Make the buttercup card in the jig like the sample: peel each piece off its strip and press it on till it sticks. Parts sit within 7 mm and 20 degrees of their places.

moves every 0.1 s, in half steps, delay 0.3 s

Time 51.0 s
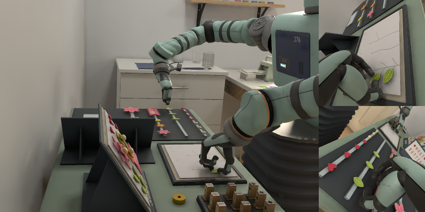C515 R513579554500600500515500401012t514522590i514557591m505537562e560513622 L536585428500600500575500434004t515474591i515451592m506464560e600508366

Lt500499500
Lt500501500i500499500
Lt500502500i500498500
Lt500503500i500497500
Lt500503500i500497500
Lt500505500i499494500
Lt500502500m500500501
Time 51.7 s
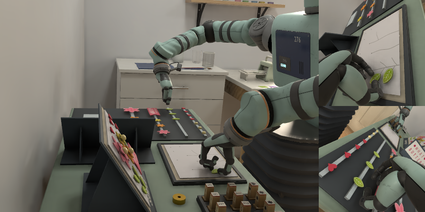C515 R513579554500600500515500401012t514522590i514557591m505537562e560513622 L536585428500600500575500434005t514475590i515450591m506464560e600508366

hold
Lt500499500m500500502
hold
hold
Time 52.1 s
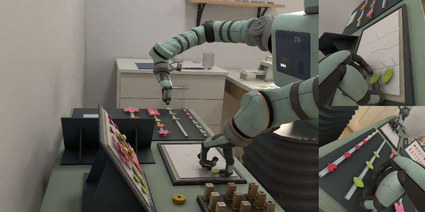C515 R513579554500600500515500401012t514522590i514557591m505537562e560513622 L536585428500600500575500433013t514479590i514444591m506464561e600508366

hold
L502490501
L500482503502500501500
L492484509505500507500
L486490517509500511500
L490496512
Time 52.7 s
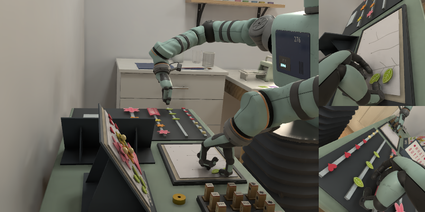C515 R513579554500600500515500401012t514522590i514557591m505537562e560513622 L536584428500600500575500433012t514478590i514444592m506464562e600508366

hold
L502496501
hold
hold
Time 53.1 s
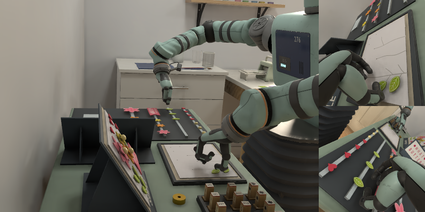C515 R513579554500600500515500401012t514522590i514557591m505537562e560513622 L534583431495600504574507434012t514478590i514444592m506464562e600509366

hold
L502498501
L500500503
hold
hold
